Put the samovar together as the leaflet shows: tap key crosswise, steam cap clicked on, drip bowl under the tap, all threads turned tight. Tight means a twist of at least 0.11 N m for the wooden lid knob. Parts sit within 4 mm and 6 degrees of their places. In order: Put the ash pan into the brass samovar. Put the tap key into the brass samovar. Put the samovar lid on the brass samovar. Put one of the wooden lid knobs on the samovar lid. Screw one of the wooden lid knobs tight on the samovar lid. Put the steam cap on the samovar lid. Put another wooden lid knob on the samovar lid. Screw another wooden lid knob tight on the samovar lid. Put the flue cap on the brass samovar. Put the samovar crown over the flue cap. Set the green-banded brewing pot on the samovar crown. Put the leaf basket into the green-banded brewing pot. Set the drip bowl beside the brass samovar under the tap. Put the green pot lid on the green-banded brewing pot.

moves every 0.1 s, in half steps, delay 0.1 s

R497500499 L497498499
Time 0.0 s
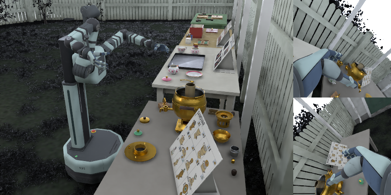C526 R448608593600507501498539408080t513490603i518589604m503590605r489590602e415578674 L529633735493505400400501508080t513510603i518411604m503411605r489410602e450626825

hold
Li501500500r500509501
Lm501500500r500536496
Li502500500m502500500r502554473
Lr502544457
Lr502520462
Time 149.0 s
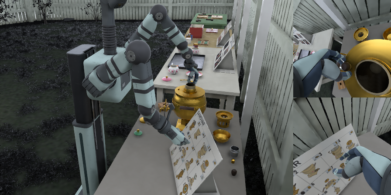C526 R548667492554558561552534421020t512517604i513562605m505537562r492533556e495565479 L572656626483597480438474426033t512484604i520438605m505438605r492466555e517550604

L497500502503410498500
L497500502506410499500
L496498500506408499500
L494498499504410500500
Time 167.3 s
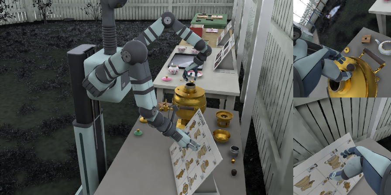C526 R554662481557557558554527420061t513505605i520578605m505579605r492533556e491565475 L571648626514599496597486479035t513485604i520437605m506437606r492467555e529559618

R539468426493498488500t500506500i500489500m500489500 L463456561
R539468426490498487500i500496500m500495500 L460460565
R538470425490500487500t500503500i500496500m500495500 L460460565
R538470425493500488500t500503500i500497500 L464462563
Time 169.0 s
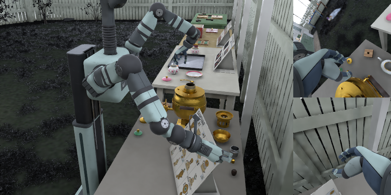C526 R575647441568553551559503419036t513515605i520564605m505564606r492534556e488573463 L557631650514599497597486479035t513485604i520437605m506437606r492467555e516548620

hold
B501501504
B502504515
B504509532
B506514547
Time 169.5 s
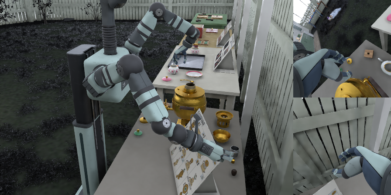C526 R577647444567553552560503420036t513515605i520564605m505564606r492534556e490573464 L556631652514599497597486480035t513485604i520437605m506437606r492467555e516548622

R502496511 B507517559
B508519566
B508520569
R494498499 B508520566
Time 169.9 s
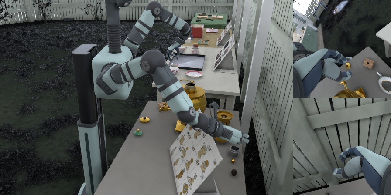C526 R601647475557553563573503432036t513515605i520564605m505564606r492534556e512573480 L545631677514599499599486497035t513485604i520437605m506437606r492467555e511549640

B507518559
B505514549
B504510535
B502505518
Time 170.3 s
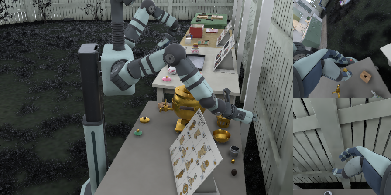C526 R621647514544553572585503447036t513515605i520564605m505564606r492534556e533573503 L528632702514599502598486516035t513485604i520437605m506437606r492467555e500548659

B502502510
B504503517
B508507533
B511511548
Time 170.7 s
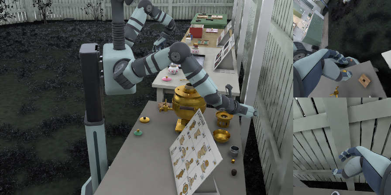C526 R624647521541553574587503450036t513515605i520564605m505564606r492534556e537573506 L523631705514599503597486520035t513485604i520437605m506437606r492467555e499548662

B513514559
B515516566
B516516568
B515515565
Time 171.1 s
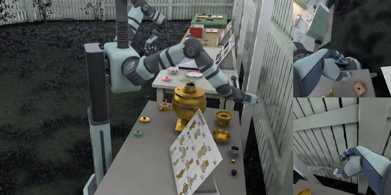C526 R639647564526553581595503468036t513515605i520564605m505564606r492534556e558573535 L504632725513599505591486538035t513485604i520437605m506437606r492467555e487549678

B513513558
B510510547
B507507532
B503504515
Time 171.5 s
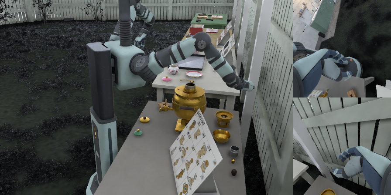C526 R644647597514553584598503482036t513515605i520564605m505564606r492534556e566573552 L487631736512599507585486551035t513485604i520437605m506437606r492467555e478548686

hold
hold
hold
hold
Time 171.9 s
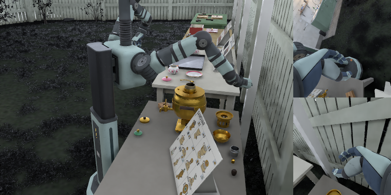C526 R644647603512553584599503485036t513515605i520564605m505564606r492534556e568573557 L483631737512599507583486554035t513485604i520437605m506437606r492467555e476548688

hold
hold
hold
hold
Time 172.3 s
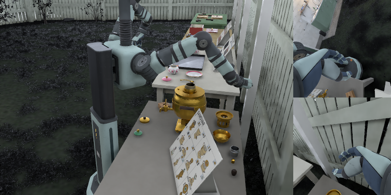C526 R644647603511553584599503485036t513515605i520564605m505564606r492534556e568574557 L484631738512599507583486554035t513485604i520437605m506437606r492467555e476549688

hold
R492510484494502501500
R486524466488506503500
R480538449483508506500
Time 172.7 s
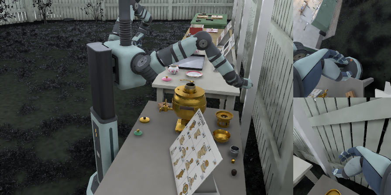C526 R644648602512554583599503484036t513515605i520564605m505564606r492534556e568573556 L484631737512599507583486554035t513485604i520437605m506437606r492467555e476548688

R477546437478510509500
R477552432475510509500
R477552432475510509500
R477552432473510510500
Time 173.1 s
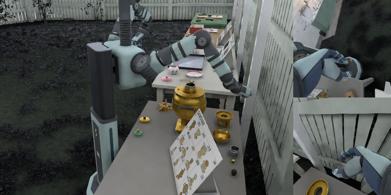C526 R639660587514569571597506475036t513515605i520564605m505564606r492534556e567572557 L484631737512599507583486554035t513485604i520437605m506437606r492467555e476548688

R476552430473510510500
R474552431475510509500
R475552433475510509500
R477552432475510509500
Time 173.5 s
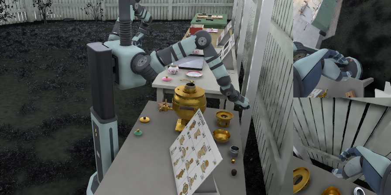C526 R635671574513581557594507468036t513515605i520564605m505564606r492534556e568573558 L484631738512599507583486554035t513485604i520437605m506437606r492467555e476548688

R477554432475512509500
R477554432475512509500
R477552432475510509500
R477552432473510510500
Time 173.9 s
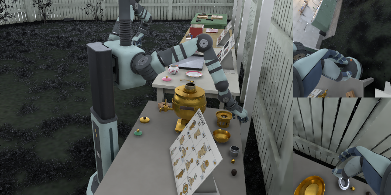C526 R629685557511592538590507458036t513515605i520564605m505564606r492534556e571579561 L484631738512599507583486554035t513485604i520437605m506437606r492467555e476548688

R477554432473510510500
R478554434475510509500
R477554432475510509500
R477554432475512509500
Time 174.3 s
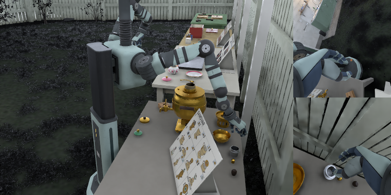C526 R625695543507597521587505451036t513515605i520564605m505564606r492534556e574586563 L484631738512599507583486554035t513485604i520437605m506437606r492467555e476548688

R477552437475510509500
R481542446478508507500
R486532459483506503500
R491516478492504503500
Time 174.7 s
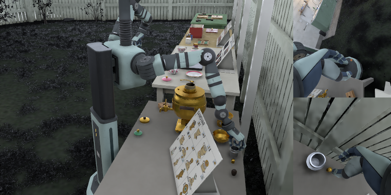C526 R621707529502600504583501444036t513515605i520564605m505564606r492534556e577597564 L484631737512599507583486554035t513485604i520437605m506437606r492467555e476548688

R496504493
hold
hold
R497510502
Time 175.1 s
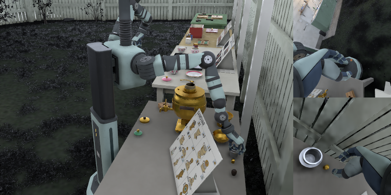C526 R620709526500600500582500443036t513515605i520564605m505564606r492534556e577600564 L484631737512599507583486554035t513485604i520437605m506437606r492467555e476548688

R497524502
R497538502
R496546505
R498544504501500497500
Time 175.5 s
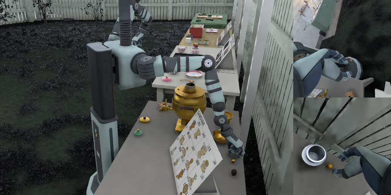C526 R620717527500600500582500443036t513515605i520564605m505564606r492534556e578607564 L484631737512599507583486554035t513485604i520437605m506437606r492467555e476548688

R497536502
R496528500
R497522499
R498514501
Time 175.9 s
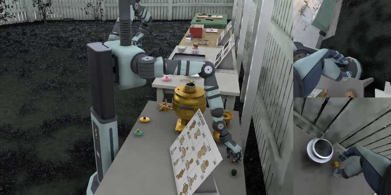C526 R620723527501600500582499443036t513515605i520564605m505564606r492534556e578612564 L484631737512599507583486554035t513485604i520437605m506437606r492467555e476548688

R498510501
hold
R497500499
hold
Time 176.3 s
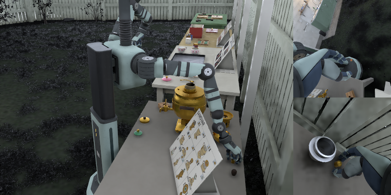C526 R620725527501600500582499443036t513515605i520564605m505564606r492534556e578615564 L484631737512599507583486554035t513485604i520437605m506437606r492467555e476548688

hold
Rt500503500i500498500m500498500
Rt500506500i500495500m500494500
Rt500509500i500492500m500491500
Rt500511500i500490500m500489500
Rt500509500i500489500m500494500
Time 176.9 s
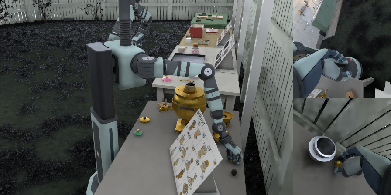C526 R620725527501600500582499443022t513522605i520558605m505557606r492534556e578615564 L484631737512599507583486554035t513485604i520437605m506437606r492467555e476548688

Rt500504500i500494500m500494500
Rt500501499i500499499m500498499
Rt501508497i499497498m500496498r500500499
Rt502517494i499493497m500494496r500500497
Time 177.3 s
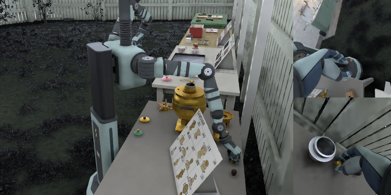C526 R620725527501600500582499443013t513526605i520552605m505551606r492534556e578615564 L484631737512599507583486554035t513485604i520437605m506437606r492467555e476548688

Rt501514495i499494498m500495497
Rt501513496m500495498
R498492501t501512496i499493498r500500498
R498484501r500500498e501492509
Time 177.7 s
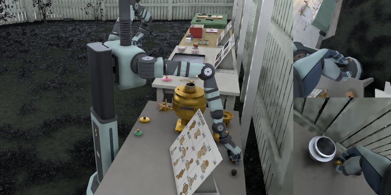C526 R620725527501600500582499443011t513528604i520552605m505551605r492534553e578615564 L484631737512599507583486554035t513485604i520437605m506437606r492467555e476548688

R500474500r500500498
R499470498
R497474499r500500498
R497480499
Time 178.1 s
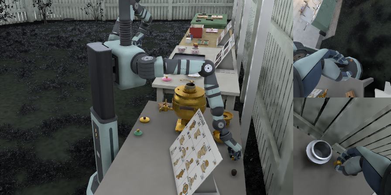C526 R620720527501600500582499443010t513528604i521552605m506551605r492534551e578611565 L484631738512599507583486554035t513485604i520437605m506437606r492467555e476548688

R500488500
R500494500r500501498
hold
hold
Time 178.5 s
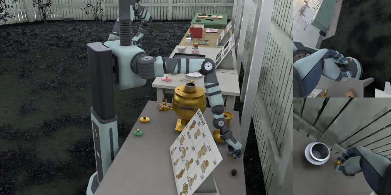C526 R620718527501600500582499443010t513528604i521552605m506551605r492534548e578609565 L484631737512599507583486554035t513485604i520437605m506437606r492467555e476548688

R492476505500504500500
R485452509500512500500t502512496i498493498r500501499
R479430515498518501500
R472414520498522501500
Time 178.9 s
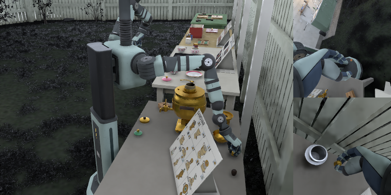C526 R618712529501600500579499438011t513528604i520552605m506551605r492535547e577603566 L484631737512599507583486554035t513485604i520437605m506437606r492467555e476548688

R472406522500522500500t502513496m499494498
R470408521500524500500t502515495i499491497m499493497
R472408520498524501500t502517494i499490497m500492497
R472408520498524501500t502517493i498490496
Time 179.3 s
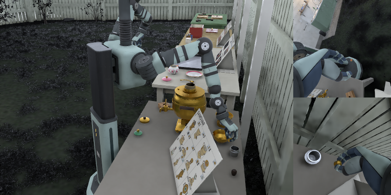C526 R611690534501600500565499424010t513529604i520552605m505550605r492536547e571580572 L484631738512599507583486554035t513485604i520437605m506437606r492467555e476548688

R472408522500524500500
R472408522500524500500i498490496e446428531
R470408521499524503500
R470408521499524503500
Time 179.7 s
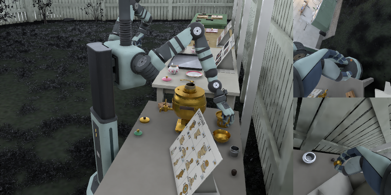C526 R605670539501600500551500414010t514529604i520552605m506550605r492536547e559563578 L484631738512599507583486554035t513485604i520437605m506437606r492467555e476549688

R467412527498524501500
R462420533498524501500
R452434544500524500500
R445448555500524500500
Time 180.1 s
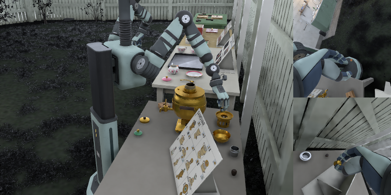C526 R598654545500600500536499407010t514529604i520552605m506550605r492536547e548554583 L484631738512599507583486554035t513485604i520437605m506437606r492467555e476549688

R439466564498522501500
R436480568499520503500
R435488569501518502500
R435492569501518502500e455488519
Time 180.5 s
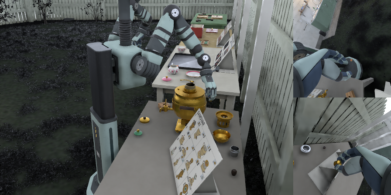C526 R585648559500600499521499402010t514529604i520552605m506550605r492536547e534548591 L484631738512599507583486554035t513485604i520437605m506437606r492467555e476549688

R435492569500518500500e466488502
R435492569500518500500e477486486
R436492571501518502500e490488480
R436492571501518502500e495492484
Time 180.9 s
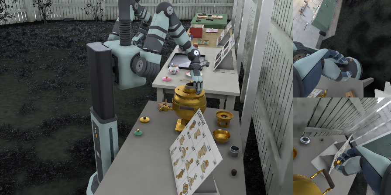C526 R571646575500600499507499400010t514529604i520552605m506550605r492536547e525545592 L484631738512599507583486554035t513485604i520437605m506437606r492467555e476549688

R436492571501520502500e495496492
R436492571499520503500e506500491
R436492571501518502500e511502495
R437494570501518502500e509504504
